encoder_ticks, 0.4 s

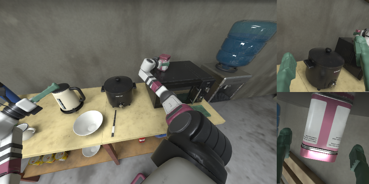R joints 33 49 67 -26 -80 -109, 471 -681 351, 13 -96 -26, 99 13 1, 100. L joints 55 8 45 -76 61 -55, 631 -17 385, 33 -94 10, -84 -24 48, 100. Torso joints 783. Camera 109 -60 659, 52 -53 -66, -71 -70 0
2421,2611,2815,1750,1138,803,100,2676,2141,2560,1189,2740,1417,100,783

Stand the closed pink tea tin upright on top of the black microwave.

2423,2567,2995,1709,969,726,100,2676,2141,2559,1188,2740,1417,100,783
